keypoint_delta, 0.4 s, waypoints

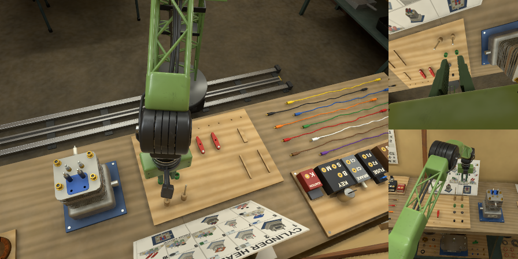R -19 638 241, -1 100 0, -94 -1 -34, 20. Base. Camera 864, 8 85 53, 100 -9 0

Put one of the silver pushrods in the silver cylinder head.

R558553506504500504496500501 B500500500
